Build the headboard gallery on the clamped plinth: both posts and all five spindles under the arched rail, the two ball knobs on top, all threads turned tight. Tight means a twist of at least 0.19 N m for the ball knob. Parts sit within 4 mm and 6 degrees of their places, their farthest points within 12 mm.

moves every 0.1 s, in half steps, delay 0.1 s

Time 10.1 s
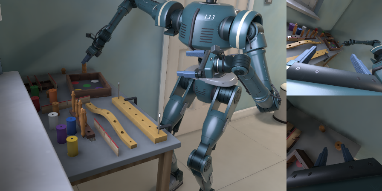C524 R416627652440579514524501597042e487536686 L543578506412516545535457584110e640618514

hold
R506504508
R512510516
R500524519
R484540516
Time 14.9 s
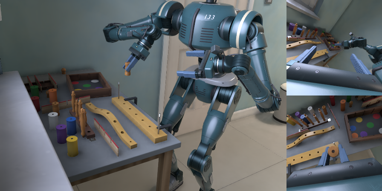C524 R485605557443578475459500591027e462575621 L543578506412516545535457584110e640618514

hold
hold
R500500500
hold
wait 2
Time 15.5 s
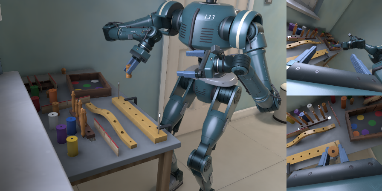C524 R485607557444579475459500591027e461574620 L543578506412516545535458584110e640618513

R489502494
R476504490e494482513
R461508484e493470517
R452510479
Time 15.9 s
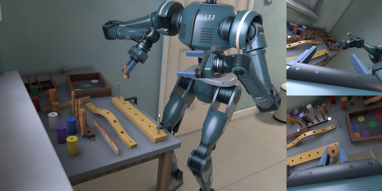C524 R482608555444579475459500591027e461572621 L543578506412516545535457584110e640618513

R458512480
R473514487
R487516494
R496518499
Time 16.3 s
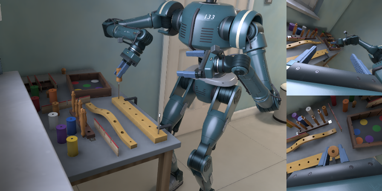C524 R474611551444579475459501591027e460570625 L543578506412516545535457584110e640618514

R500518500
R500518500
R500524500
R500530500
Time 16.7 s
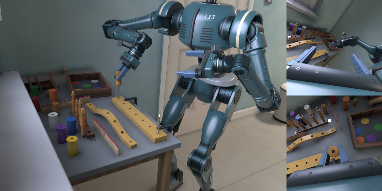C524 R474615551444579474459501591027e460571625 L543578506412516545535457584110e640618514

R498544499
R500550500
R500554500
R500552500
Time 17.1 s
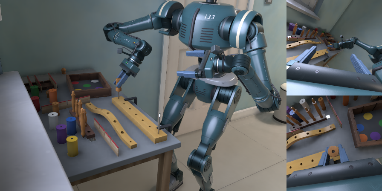C524 R474624551444579475459500591027e461575626 L543578506412516545535457584110e640618514

R500540500
R500528500
R500520500
R500516500
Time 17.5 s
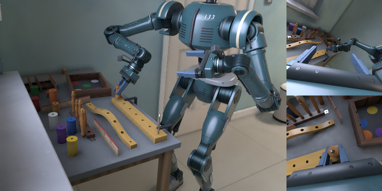C524 R474633551444579475459501591027e463579626 L543578506412516545535457584110e640618514

R500508500
hold
hold
R500500500
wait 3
R500500500500500500513
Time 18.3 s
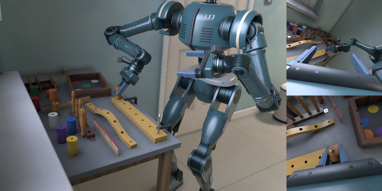C524 R474634551444579475459500591027e463580626 L543578506412516545535457584110e640618514

hold
hold
hold
R500496500
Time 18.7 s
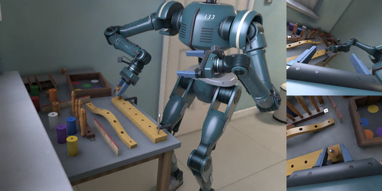C524 R474634551444579475459500591040e463580626 L543578506412516545535457584110e640618514

R502488501
R504474501
R503450499
R488438490499494502491
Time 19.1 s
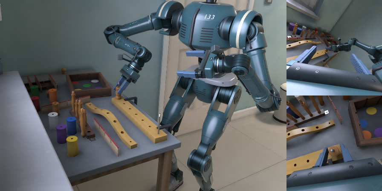C524 R474629552444579475459500591040e462579626 L543578506412516545535457584110e640618514

R463450471499484504500
R441466454499476504500
R427472445497472503500
R424474442497472503500
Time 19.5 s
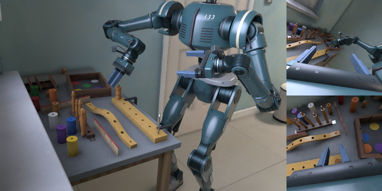C524 R465619544446577467448500585031e461572628 L543578506412516545535457584110e640618514

R422474442497472503500
R423474440497472503500
R422474442497474503500
R427480445497476503500
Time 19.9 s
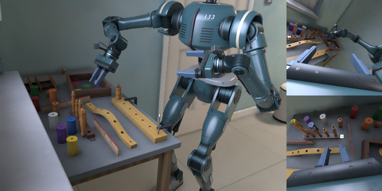C524 R448614532453576455431501572031e459567630 L543578506412516545535457584110e640618514

R442494452497480503500
R458508461497486501500
R474518475
R489520488500498500500
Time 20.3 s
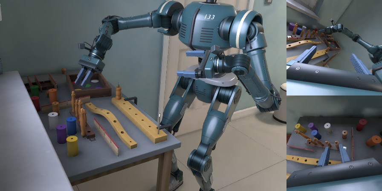C524 R437613522459574448422501563031e459566626 L543578506412516545535457584110e640618514

R497512497
hold
hold
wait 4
R490506499
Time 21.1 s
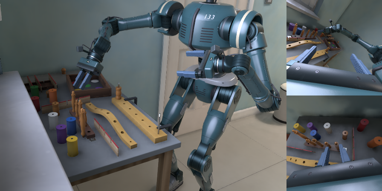C524 R436615521459574448422501563031e459567624 L543578506412516545535457584110e640618514

R480516496
R479536487
R479552479
R484552478
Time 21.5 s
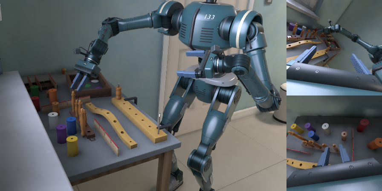C524 R433619520459575448422501563031e460569623 L543578506412516545535458584110e640618514

R486540483
R489530488
R492520491
R497510495
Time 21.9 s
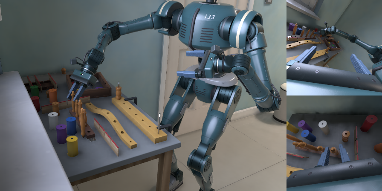C524 R429628516459575448422501563031e461573617 L543578506412516545535457584110e640618514

hold
R500500500
R500500500500500500469
hold
R500500500
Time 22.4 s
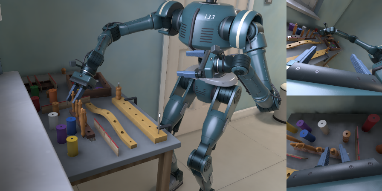C524 R429630515459575448422501563030e462573617 L543578506412516545535457584110e640618514

hold
hold
hold
R500498500
R500486500
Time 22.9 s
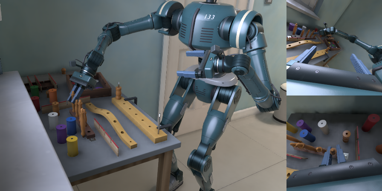C524 R429630515459575448422501563015e462573616 L543578506412516545535457584110e640618514

R500472500
R504452501
R514438502
R532426504e491464510
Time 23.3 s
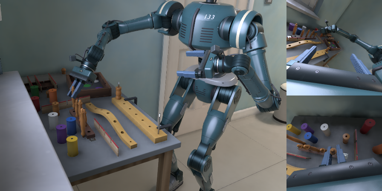C524 R430622516459574447422501563015e461571617 L543578506412516545535457584110e640618514

R553424506
R578450512500504500500
R598484516500506500500
R606502515500506500500
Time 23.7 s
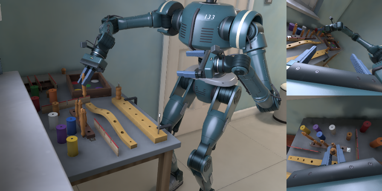C524 R443609518457574448423501564015e459565620 L543578506412516545535457584110e640618514

R609506513500506500500
R608506515502506501500
R608506515503506499500
R608506515501506498500
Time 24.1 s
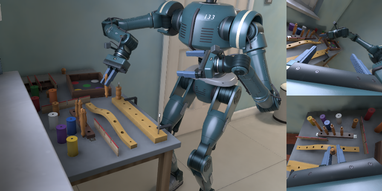C524 R467610521455574450426500567015e460567617 L543578506412516545535457584110e640618514

R602510515500506500500
R582534511
R558556508500502500500
R530554503
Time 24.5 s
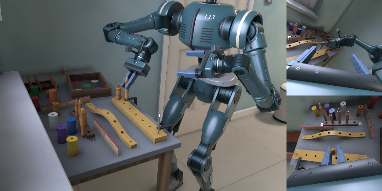C524 R487615524453574452429500570015e464572607 L543578506412516545535458584110e640618514

R510538501
R502520501
hold
hold
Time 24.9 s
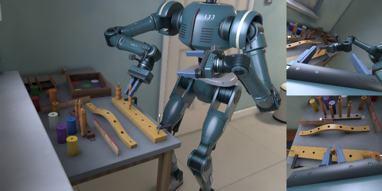C524 R490622524453574452429500570015e466577606 L543578506412516545535458584110e640618514

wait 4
R500506500
R501510498
R501514498
R500514500
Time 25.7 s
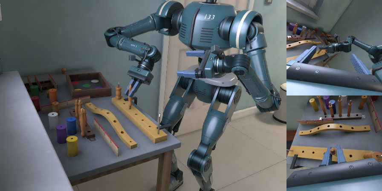C524 R489623524453574452429500570015e466578606 L543578506412516545535457584110e640618514

R500516500
R500520500
R500528500501500498500
R500536500
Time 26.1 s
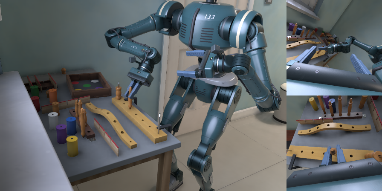C524 R490625524452574452429500570015e466579606 L543578506412516545535458584110e640618514

R500524500
R500528500
hold
hold
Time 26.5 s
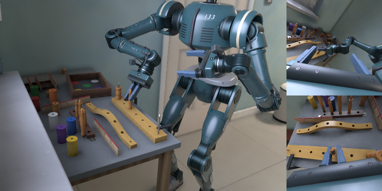C524 R490628524452574452429500570015e467580606 L543578507412516545535458584110e640618514

hold
L496496499499500502500
L492486504500502506500e500496494
L491474510498506512500e500492485
L487460515498510518500e498488480
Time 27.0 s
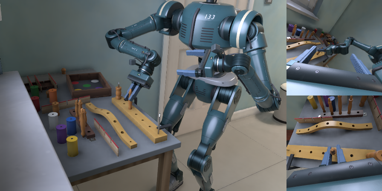C524 R490628524452574452429500570015e467580606 L543576507412514545536459584110e640618513

L485446520498510525500e497484476
L486432525499510531500e497480470
L487422527500512534500e496476465
L488416525503510537500e497472461
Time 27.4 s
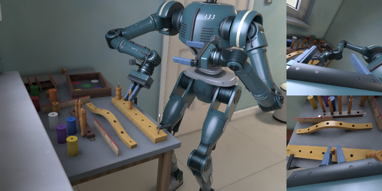C524 R490628524452574452429500570015e467580606 L540565512414500552549468581110e639614508

L489412522507508538500e498468460
L489412515511504537500e499462458
L486412506514500534500e501456458
L483420493518494529500e503452459
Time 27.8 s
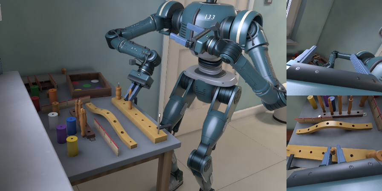C524 R490628524452574452429500570015e467580606 L538545518421475556561481577110e639607499

L478430478521486521500e506450460
L470446463524478512500e508448461
L462464448524470503500e511444464
L456488434523462493500e516442469
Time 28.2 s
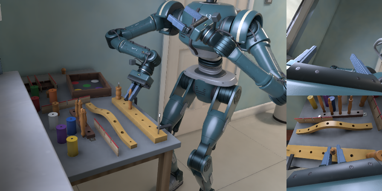C524 R490628524452574452429500570015e467580606 L534530514422454544557480580110e640596490

L454514420521456481500
L456542408516452469500e522440478
L464566401515450461500e525438481
L478588399509450451500e525440487
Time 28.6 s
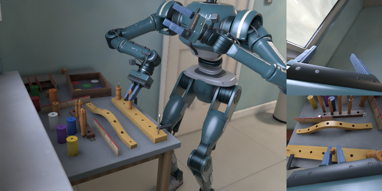C524 R490628524452574452429500570015e467580606 L525531498409460510526463589110e644583484

L498606401507450444500e530444493
L519620405505454437500e530446497
L540626414504458434500
L557624426504464434500
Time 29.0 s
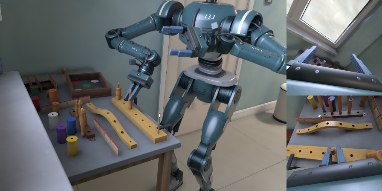C524 R490628524452574452429500570015e467580606 L525552477404499473476457587110e650571482

L571616441504470434500
L582608454508476435500
L584596468509480440500e521472507
L583582478509484446500e521474507
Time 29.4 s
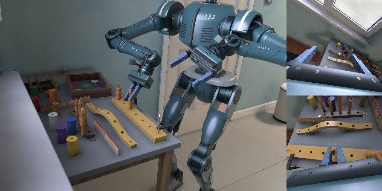C524 R490628524452574452429500570015e467580606 L540577463423543452439475575110e656563483

L577566489511490453500e518480508
L566554496510494461500e518486508
L553540498508494469500e509492505
L538528499507496477500e508492502
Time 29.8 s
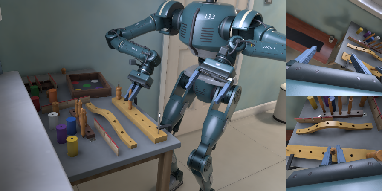C524 R490628524452574452429500570015e467580606 L557592461448570451427494568110e661559485

L521516500504498487500
R500530500 L507508498
hold
hold
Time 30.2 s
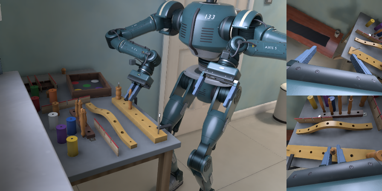C524 R490628524452574452429500570015e467580606 L563596461457576452426500567110e662558486

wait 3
L497504497
L495504496
hold
hold
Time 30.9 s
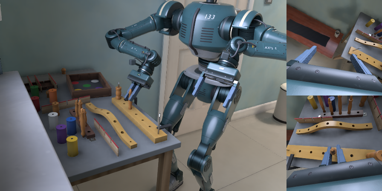C524 R490628524452574452429500570015e467580606 L563596461457576452426500567110e661558486

R500522500
R500516500
R500510500
R500504500501500498514
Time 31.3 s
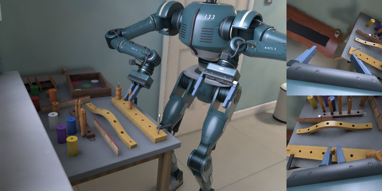C524 R490628524452574452429500570015e467580606 L563596461457576452426500567110e661558486

R500502500
hold
hold
R500498500
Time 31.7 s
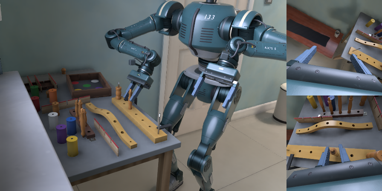C524 R490628524453574452429500570029e466580606 L563596461457576452426500567110e661558486

R502490501
R503478503
R501456504
R491442501
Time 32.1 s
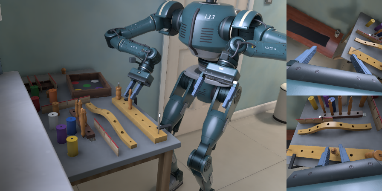C524 R490624525453574452429500570029e466579606 L563596461457576452426500567110e661558486

R463452484500494500500
R433470466497490501500
R415482458497490501500
R413488458499490502500
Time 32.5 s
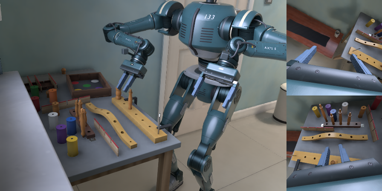C524 R480615520455574450426501567029e463573609 L563596461457576452426500567110e661558486

R415490456497488501500
R415490458497488501500
R415490458497490501500
R417490457497490501500
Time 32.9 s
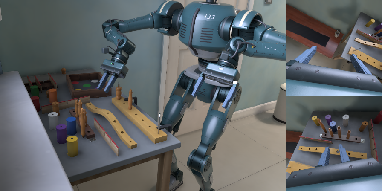C524 R461613511459573445420501560029e462569612 L563596461457576452426500567110e661558486

R429502461497490501500e501488484
R442512465
R464520474499496502500
R486522485
